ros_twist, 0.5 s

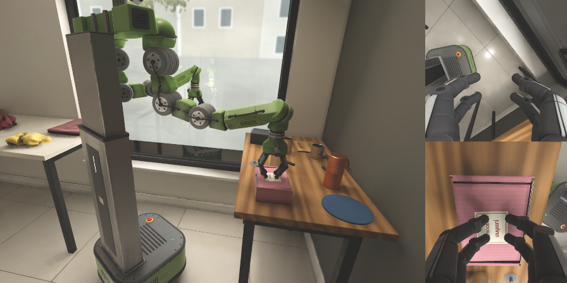R 254 -662 885, 0 -1 -100, -57 82 0, 26, tips 19 -19 147, 18 23 147, -18 21 147, -18 -19 147. L 541 79 979, 0 0 -100, 98 -20 0, 50, tips 18 33 147, 18 -34 147, -18 -33 147, -18 33 147. Base. Camera -486 -991 1308, 70 62 -35, 67 -75 3

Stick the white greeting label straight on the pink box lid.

right_twist: {linear: {x: 0.009, y: -0.013, z: -0.022}, angular: {x: 0.00, y: 0.00, z: 0.00}}
right_gripper: {position: 0.022}
right_thumb: {thumb_x: 0.000, thumb_y: 0.000, thumb_z: 0.000}
right_index: {index_x: 0.000, index_y: -0.003, index_z: 0.000}
right_middle: {middle_x: 0.000, middle_y: 0.000, middle_z: 0.000}
right_ring: {ring_x: 0.000, ring_y: 0.000, ring_z: 0.000}
left_twist: {linear: {x: 0.000, y: 0.000, z: 0.000}, angular: {x: 0.00, y: 0.00, z: 0.00}}
left_gripper: {position: 0.050}
left_thumb: {thumb_x: 0.000, thumb_y: 0.000, thumb_z: 0.000}
left_index: {index_x: 0.000, index_y: 0.000, index_z: 0.000}
left_middle: {middle_x: 0.000, middle_y: 0.000, middle_z: 0.000}
left_ring: {ring_x: 0.000, ring_y: 0.000, ring_z: 0.000}
cmd_vel: {linear: {x: 0.000, y: 0.000}, angular: {z: 0.000}}
